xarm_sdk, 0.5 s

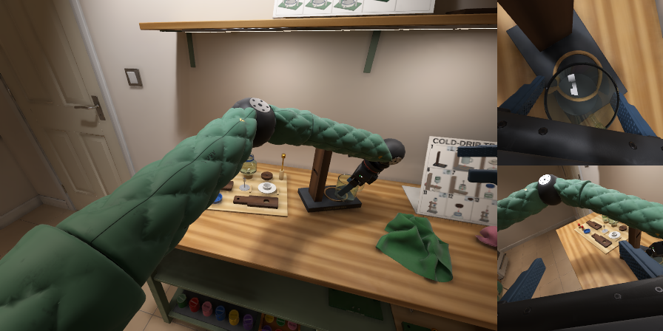R 600 -248 399, 23 93 -28, 96 -26 -7, 110. L 930 -115 83, 16 44 -89, 94 -34 0, 100. Camera 149 23 601, 81 28 -52, 32 -95 -1
right.set_servo_cartesian([600.1, -248.0, 399.5, -166.5, -73.2, 61.8])
right.set_gripper_position(850)
left.set_servo_cartesian([930.3, -115.1, 82.6, -179.9, -27.7, 70.3])
left.set_gripper_position(774)

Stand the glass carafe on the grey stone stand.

right.set_servo_cartesian([599.9, -247.4, 399.8, -166.9, -73.1, 62.1])
left.set_servo_cartesian([930.9, -115.2, 82.6, -179.8, -27.7, 70.3])
left.set_gripper_position(427)
